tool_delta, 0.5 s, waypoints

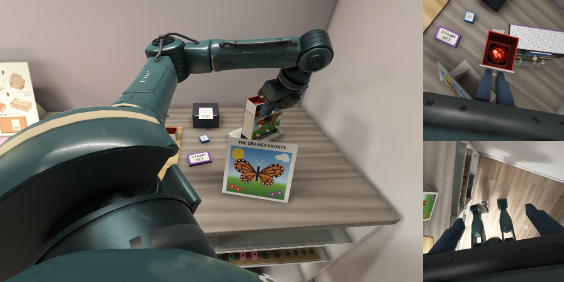R 370 155 33, 0 100 0, 55 0 -84, 110. L 162 288 472, -19 90 39, 89 0 45, 10. Base. Head 57 40. Camera 506, 0 65 76, 100 0 0

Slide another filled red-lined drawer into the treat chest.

R500500500500500500500 L456572530503500492490 B500500500 E500500
